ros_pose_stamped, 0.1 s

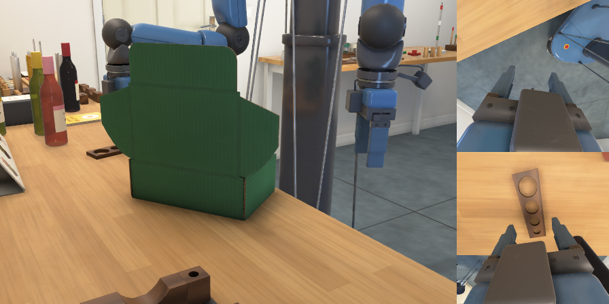R 302 -362 71, 0 0 -100, -33 -94 0, 76. L 386 269 109, 0 -1 -100, -89 -45 0, 72. Base. Camera 1227 413 371, -85 -43 -30, -46 89 0
right_pose: {position: {x: 0.3016, y: -0.3621, z: 0.0715}, orientation: {x: -0.985, y: 0.170, z: 0.000, w: 0.000}}
right_gripper: {position: 0.0760}
left_pose: {position: {x: 0.3861, y: 0.2693, z: 0.1095}, orientation: {x: 0.852, y: -0.523, z: 0.002, w: 0.002}}
left_gripper: {position: 0.0720}
base: {forward: 0.0000, left: 0.0000, turn_left: 0.000}

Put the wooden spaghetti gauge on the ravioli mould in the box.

right_pose: {position: {x: 0.3053, y: -0.3648, z: 0.0552}, orientation: {x: -0.986, y: 0.165, z: 0.000, w: 0.000}}
left_pose: {position: {x: 0.3861, y: 0.2692, z: 0.1095}, orientation: {x: 0.852, y: -0.523, z: 0.002, w: 0.002}}
